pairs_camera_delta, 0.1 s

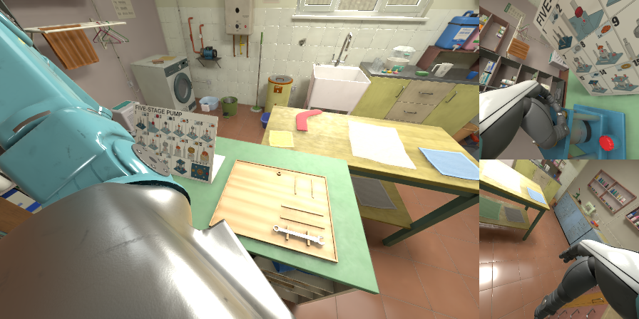R 535 393 50, 0 71 70, 92 -27 28, 96, tips 15 -12 123, 21 106 124, 4 106 125. L -514 -27 645, -28 79 55, 52 60 -61, 1, tips 18 -35 107, 19 -58 109, 6 -44 63. Base. Head 53 45. Camera 1457, 0 -71 -70

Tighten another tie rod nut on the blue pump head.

R: position x=+0 y=+0 z=+0 | L: position x=-1 y=+1 z=+1 rotation rx=+0.0 ry=+2.1 rz=+2.1 grip=-1 thumb thumb_x=+4 thumb_y=-28 thumb_z=-22 index index_x=+6 index_y=+28 index_z=-23 middle middle_x=+0 middle_y=+0 middle_z=+0 | base forward=+0 left=+0 turn_left=+0.0
